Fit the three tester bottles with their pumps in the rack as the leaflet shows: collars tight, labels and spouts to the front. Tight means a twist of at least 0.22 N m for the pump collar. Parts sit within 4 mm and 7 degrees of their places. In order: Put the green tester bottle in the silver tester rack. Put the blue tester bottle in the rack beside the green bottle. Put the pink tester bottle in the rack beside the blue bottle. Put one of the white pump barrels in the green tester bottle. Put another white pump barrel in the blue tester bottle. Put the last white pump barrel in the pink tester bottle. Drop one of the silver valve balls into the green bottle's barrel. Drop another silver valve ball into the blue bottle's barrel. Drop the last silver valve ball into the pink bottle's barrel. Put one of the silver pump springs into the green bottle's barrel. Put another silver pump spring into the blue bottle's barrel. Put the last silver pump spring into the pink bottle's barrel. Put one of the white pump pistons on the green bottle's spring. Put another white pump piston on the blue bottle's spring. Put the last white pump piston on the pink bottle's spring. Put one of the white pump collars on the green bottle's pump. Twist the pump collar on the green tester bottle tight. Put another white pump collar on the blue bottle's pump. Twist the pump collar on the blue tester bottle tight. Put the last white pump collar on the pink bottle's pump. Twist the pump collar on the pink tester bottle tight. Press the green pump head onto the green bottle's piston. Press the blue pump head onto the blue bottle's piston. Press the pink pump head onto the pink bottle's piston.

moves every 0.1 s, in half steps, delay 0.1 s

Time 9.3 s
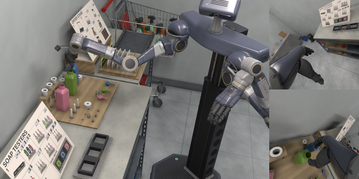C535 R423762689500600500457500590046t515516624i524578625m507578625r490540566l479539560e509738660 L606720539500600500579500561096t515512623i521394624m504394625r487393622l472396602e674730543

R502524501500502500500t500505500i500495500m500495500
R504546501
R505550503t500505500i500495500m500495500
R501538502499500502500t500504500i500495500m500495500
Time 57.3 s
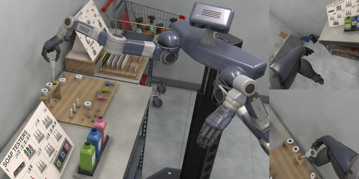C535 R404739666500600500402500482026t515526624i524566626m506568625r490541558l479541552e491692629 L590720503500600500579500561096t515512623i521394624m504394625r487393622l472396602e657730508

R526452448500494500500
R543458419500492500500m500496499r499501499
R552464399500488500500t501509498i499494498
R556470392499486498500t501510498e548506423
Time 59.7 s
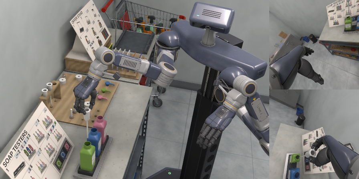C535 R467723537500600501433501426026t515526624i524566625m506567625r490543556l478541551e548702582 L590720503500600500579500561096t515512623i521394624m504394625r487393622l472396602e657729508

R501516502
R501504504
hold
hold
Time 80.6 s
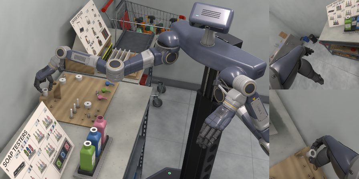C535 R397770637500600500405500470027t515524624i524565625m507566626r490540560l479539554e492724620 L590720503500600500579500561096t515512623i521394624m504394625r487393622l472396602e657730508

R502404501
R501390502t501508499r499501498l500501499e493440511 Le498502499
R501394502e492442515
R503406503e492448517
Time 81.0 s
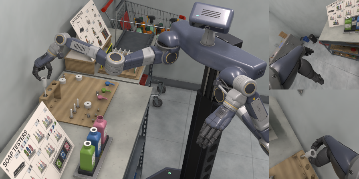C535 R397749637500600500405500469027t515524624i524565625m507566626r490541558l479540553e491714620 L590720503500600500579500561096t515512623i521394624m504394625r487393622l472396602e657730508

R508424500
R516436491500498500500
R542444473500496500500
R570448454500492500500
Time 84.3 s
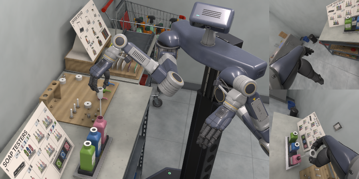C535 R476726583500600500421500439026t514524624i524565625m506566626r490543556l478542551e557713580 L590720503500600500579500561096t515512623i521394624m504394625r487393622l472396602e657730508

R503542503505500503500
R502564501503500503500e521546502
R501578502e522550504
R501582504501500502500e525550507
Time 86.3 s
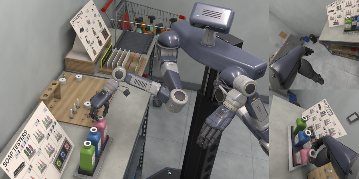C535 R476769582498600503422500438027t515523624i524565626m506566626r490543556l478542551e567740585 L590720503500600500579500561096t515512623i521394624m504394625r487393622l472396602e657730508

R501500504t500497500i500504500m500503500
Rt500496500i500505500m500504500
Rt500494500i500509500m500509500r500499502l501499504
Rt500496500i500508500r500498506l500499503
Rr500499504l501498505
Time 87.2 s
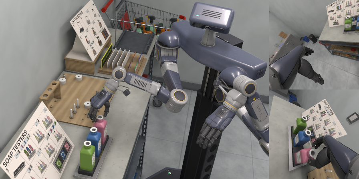C535 R476768583498600503422500437045t515517624i524577626m506576626r490541562l478539557e567740585 L590720503500600500579500561096t515512623i521394624m504394625r487393622l472396602e657730508

R495466539500504500500i500498500m500498500r500500501
R492486565500508500500t500499500i500500501e474488495
R491508590499510498500t500501500i500499500m500498500e465494496
R490524607498514499500t500499500m500499500
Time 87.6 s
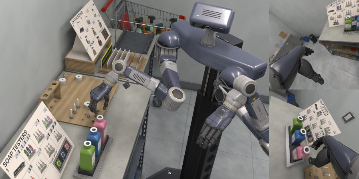C535 R475762590498600503420500440036t515521624i524573626m506573625r490540566l479539559e563736584 L590720503500600501579500561096t515512623i521394624m504394625r487393622l472396602e657730508

R487536610498516499500t500502500i500498499m500498499
R486544608499518498500t500501500i500499500m500501500
R490548607499518498500m500501500e445522512
R489552605498520501500e442520517
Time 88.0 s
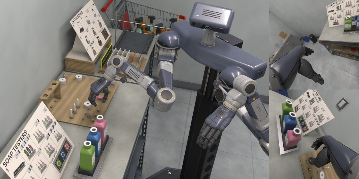C535 R473770614499600502414500450034t515522624i524571625m506571625r490540566l479539559e551740585 L590720503500600500579500561096t515512623i521394624m504394625r487393622l472396602e657730508

R489556603498520501500e442526521
R490558599500518500500e442532530
R491560588500514500500e449532532
R492562573500510500500
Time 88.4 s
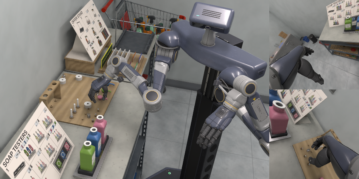C535 R470782636500600500407500463034t515522624i524571625m506572625r490540566l479539559e538745590 L590720503500600500579500561096t515512623i521394624m504394625r487393622l472396602e657730508

R495558554500508500500
R498552536500506500500
R501540518500504500500
R502528506
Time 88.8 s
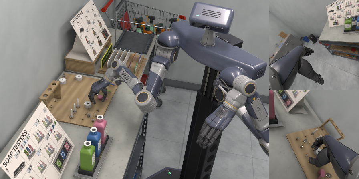C535 R469795648500600500405500469034t515522624i524571625m506572625r490540566l479539559e531752596 L590720503500600500579500561096t515512623i521394624m504394625r487393622l472396602e657730508

Re501498498
R500502500
hold
R501500502
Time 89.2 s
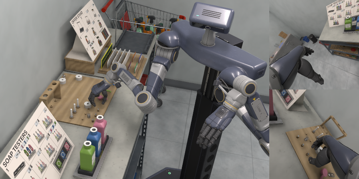C535 R469799649500600500405500470034t515522624i524571625m506572625r490540566l479539559e532753596 L590720503500600500579500561096t515512623i521394624m504394625r487393622l472396602e657730508

hold
Rt500501500i500498500m500499500
R499516502t500504500i500495500m500495500
R499538502i500495500
R501544504t500504500i500495500m500495500
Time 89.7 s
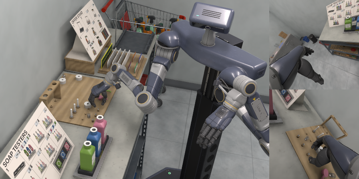C535 R469801648500600500405500470029t515525624i524568625m506569625r490540566l479539559e532753596 L590720503500600500579500561096t515512623i521394624m504394625r487393622l472396602e657730508

R501536504t500503500i500495500m500495500
R501522504t500503500i500495500m500495500
R501508502t500503500i500494500m500495500
Rt500504500i500494500m500495500
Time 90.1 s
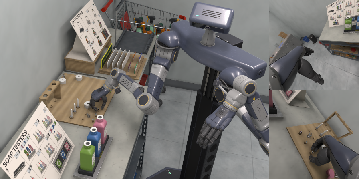C535 R469808649500600500405500470019t515528624i524562626m506563625r490540566l479539559e534756597 L590720503500600500579500561096t515512623i521394624m504394625r487393622l472396602e657730508

Rt500504500i500494500m500495500
Rt500504500i500494500m500495500
Rt500504500i500494500m500495500
Rt500504500i500498499m500495500
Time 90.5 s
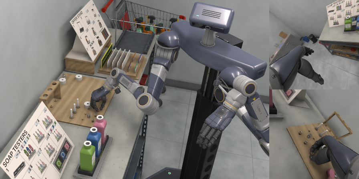C535 R469808649500600500405500470008t515533624i524555626m506557625r490540566l479539559e535756597 L590720503500600500579500561096t515512623i521394624m504394625r487393622l472396602e657730508

Rt500504500m500495500
Rt500502500
Rt500503499i499495499m500498498
Rt500504498r500500498l500500498
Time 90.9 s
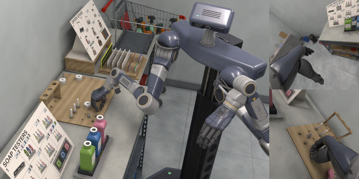C535 R469808649500600500405500470003t516535625i524554625m506553626r490540566l479539559e534756597 L590720503500600500579500561096t515512623i521394624m504394625r487393622l472396602e657730508

Rr500500497
Rt500504499r500500497l501500497
Ri499497499r500500497
R500494500m500497499l501501498
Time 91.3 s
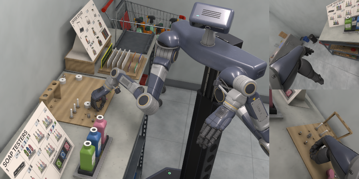C535 R469808649500600500405500470002t515536624i524552626m506554625r490540563l479539557e534756597 L590720503500600500579500561096t515512623i521394624m504394625r487393622l472396602e657730508

R498472494t501504499r500501498e494484493
R492450481498498501500t501505499l500501499e494472485
R482440453500494500500i499497499r500501498l500501499e506466477
R472438427500490500500e516460470
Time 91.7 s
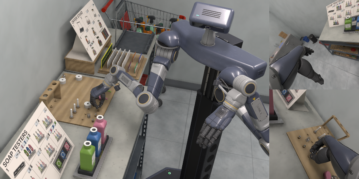C535 R467800645500600500405500469002t515536624i524552625m506553625r490541560l479540555e534753596 L590720503500600500579500561096t515512623i521394624m504394625r487393622l472396602e657730508

R468440412500488500500i499496499l500500499e522458468
R465444404500488500500e525458472
R469448401500486500500t500506498r500501499l500500499e524462476
R474450399498484501500e523464479
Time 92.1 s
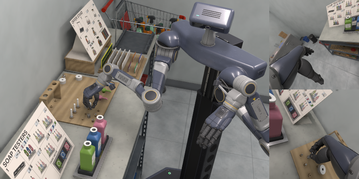C535 R460787624500600500408500460002t515536624i524552626m506553625r490541559l478541554e538744589 L590720503500600500579500561096t515512623i521394624m504394625r487393622l472396602e657730508

R478452396498484501500t501506498e522464481
R483452392500484500500
R489454393500482500500
R494458393498482501500m500497498
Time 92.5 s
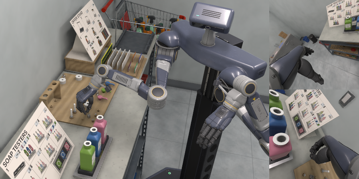C535 R456777600500600500414500449001t515536624i524552626m506553625r490542558l478541553e544736585 L590720503500600500579500561096t515512623i521394624m504394625r487393622l472396602e657730508

R499460392498482501500e518474491
R507460389498482501500t501506498r499500499l500500499e520472490
R513462390498484501500m499497499e521478492
R518466392500484500500e515478494
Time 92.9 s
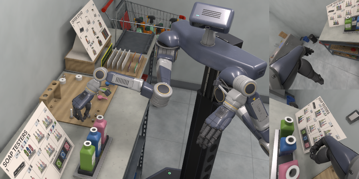C535 R456768575500600500422500437001t515536624i524552626m507553625r490542558l478541553e548731583 L590721503500600500579500561096t515512623i521394624m504394625r487393622l472396602e657730508

R524468391500484500500e513478494
R527474394498486501500e515482495
R530480404499490502500
R528488417498492501500
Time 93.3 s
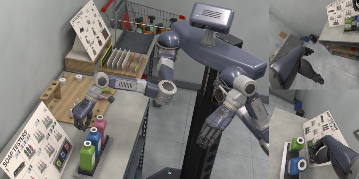C535 R461762551500600500430500429001t515536624i524552626m506552625r490542558l478541552e552726581 L590720503500600500579500561096t515512623i521394624m504394625r487393622l472396602e657730508

R524500432498494501500
R517512453498496501500
R510522476
R503522495
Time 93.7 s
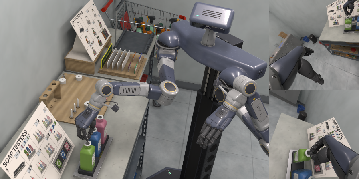C535 R466763537500600500433500426001t515536624i524552626m506552625r490542558l478541552e553726581 L590720503500600500579500561096t515512623i521394624m504394625r487393622l472396602e657730508

hold
R501502504
hold
hold
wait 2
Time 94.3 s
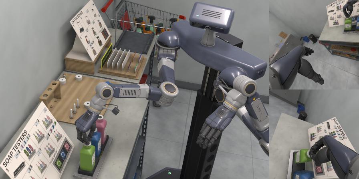C535 R466765536500600500433500426001t515536624i524552626m506552625r490542558l478541552e554728582 L590720503500600500579500561096t515512623i521394624m504394625r487393622l472396602e657730508

hold
R501500504500498500500t500505499i499497499m500499499
R503502503500496500500t500499500i500505500m501505500r500500502l501499502e498494499
R503502503500496500500t500494501i501512501m501511501r501499506l501499506
Rt500492500i501512500m500512500r500499505l500499504
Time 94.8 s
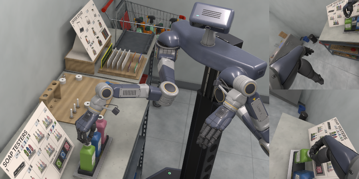C535 R467766536500600500434500425004t515536624i524554626m506555625r490542559l478540553e554728581 L590720503500600500579500561096t515512623i521394624m504394625r487393622l472396602e657730508

Rt500493500i500510499m500509500r500500502
Ri499504499m500504500r500500502l500500502
hold
Rr500500502
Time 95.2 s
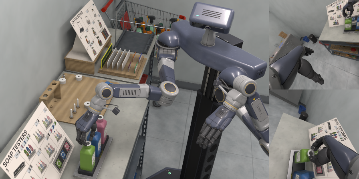C535 R467766536500600500434500425023t515528624i524566625m506566625r490541564l478539558e554727581 L590720503500600500579500561096t515512623i521394624m504394625r487393622l472396602e657730508

R499496504r500500502l501500501
R500480513
R501464525500498500500r500499501
R502468556500496500500
R501480587500494500500e506490498
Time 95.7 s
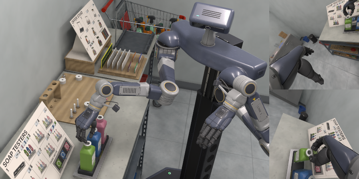C535 R467762539500600500435500424023t515528624i524566625m506566625r490541566l479539559e554726581 L590720503500600500579500561096t515512623i521394624m504394625r487393622l472396602e657730508

R501496608500492500500e502496499
R500506619499490498500e490504501
R498514621501488498500e478510502
R498518620502486499500e466508504
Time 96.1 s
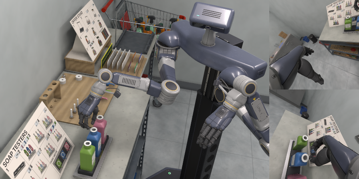C535 R467760561500600499439499421023t515528624i524566625m506566625r490540566l479539559e554725581 L590720503500600500579500561096t515512623i521394624m504394625r487393622l472396602e657730508

R500524619502486499500e456510507
R500528619499486498500e447514510
R499532617499486498500e436516515
R499534615502486499500e431520520
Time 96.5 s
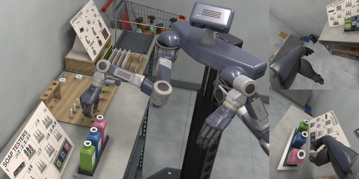C535 R466765586500600500448500415023t515528624i524566625m506566625r490540566l479539559e545728582 L590720503500600501579500561096t515512623i521394624m504394625r487393622l472396602e657730508

R499538615502486499500e427526528
R500542613499486498500e423530535
R499548611499488498500e422522540
R500554606500488500500e423494537
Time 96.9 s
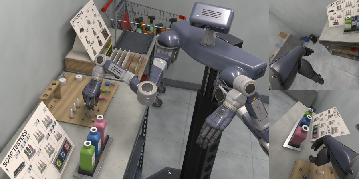C535 R466774611500600500457500410023t515528624i524566625m506566625r490540566l479539559e529733588 L590720503500600500579500561096t515512623i521394624m504394625r487393622l472396602e657730508

R501560594500490500500e425472537
R500564579502492499500e437486540
R501562558502494499500e460514535
R500556535500496500500e480526525
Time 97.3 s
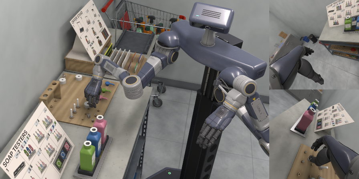C535 R466787632500600500464500407023t515528624i524566625m506566625r490540566l479539559e513731597 L590720503500600500579500561096t515512623i521394624m504394625r487393622l472396602e657730508

R501546518
R502534508
R501516502
hold
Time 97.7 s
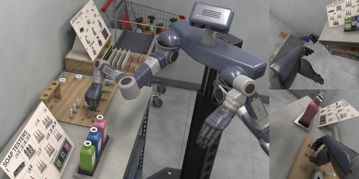C535 R466798637500600500466500406023t515528624i524566625m506566625r490540566l479539559e510736601 L590720503500600500579500561096t515512623i521394624m504394625r487393622l472396602e657730508

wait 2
R501500502
hold
R501500502500498500500
hold
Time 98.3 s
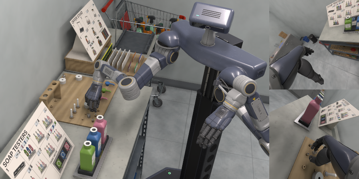C535 R466799637500600500466500406023t515528624i524566625m506566625r490540566l479539559e511737601 L590720503500600500579500561096t515512623i521394624m504394625r487393622l472396602e657730508

hold
R501522502t500504500i500495500m500495500
R500544500
R501544502t500504500i500495500m500495500
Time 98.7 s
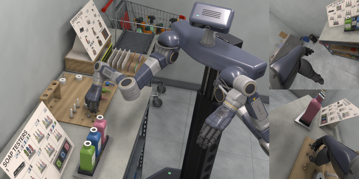C535 R466802637500600500467500406019t515530624i524563625m506564625r490540566l479539559e511738602 L590720503500600500579500561096t515512623i521394624m504394625r487393622l472396602e657730508

R501532502t500504500i500495500m500495500e502508501
R502516501i500495500m500495500
R502506501t500504500i500495500m500495500
Rt500504500i500495500m500495500
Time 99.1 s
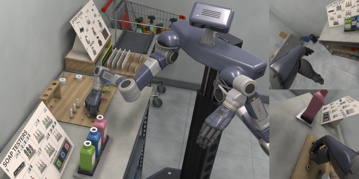C535 R466808636500600500466500406008t516534624i524557626m506557625r490540566l479539559e511741603 L590720503500600500579500561096t515512623i521394624m504394625r487393622l472396602e657730508

R501498502t499504500i500494500m500495500
Rt499500500i500498500m500497500
Rt500504498i499497498m500498498r500500499
Rt501507498i499497498m500497498r500500497l500500497
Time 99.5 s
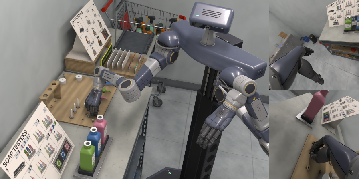C535 R466808636500600500467500406003t515536625i524554626m507554626r490540566l479539559e511741603 L590720503500600500579500561096t515512623i521394624m504394625r487393622l472396602e657730508

Rt501507498
Rt501507498i499496499m499496498r500500497
Rr500500497l501500498
Rl501501498
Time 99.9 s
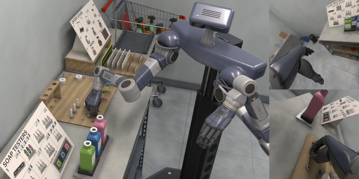C535 R466808636500600500467500406001t515538624i524554626m506554625r490540562l479539556e511741603 L590720503500600500579500561096t515512623i521394624m504394625r487393622l472396602e657730508

Rm500497499r500500497l500501498
R501496502
R499474496r500501498l500500498
R494450487500502500500
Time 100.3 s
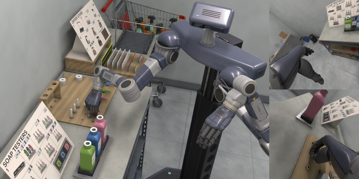C535 R466807636500600500467500406001t515538624i524554626m506553625r490540559l479540554e511741603 L590720503500600500579500561096t515512623i521394624m504394625r487393622l472396602e657730508

R483434465500504500500e512458471
R474428439500504500500r500501499l500501499e522448462
R469430424500506500500e532448459
R471434415500508500500e539454461
